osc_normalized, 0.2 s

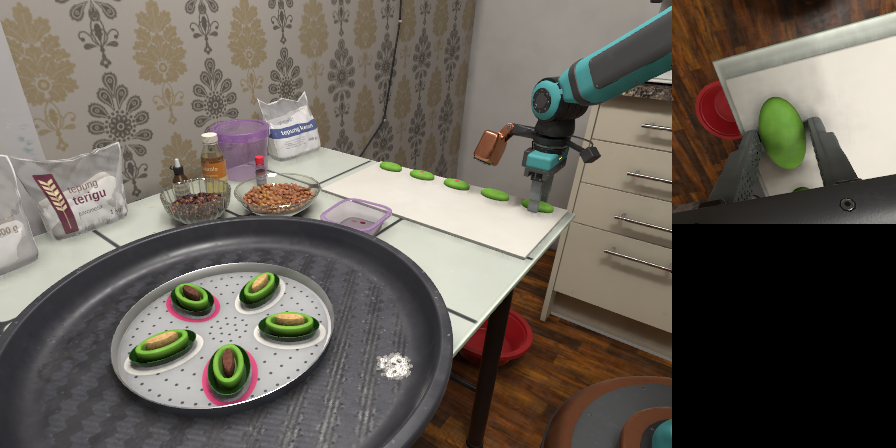R 415 -319 22, 0 -1 -100, 21 98 -1, 43. Camera 343 678 449, 45 -76 -46, -87 -50 -2

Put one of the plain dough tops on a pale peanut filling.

[0.000, 0.000, 0.000, 0.000, 0.000, 0.000, 0.22]
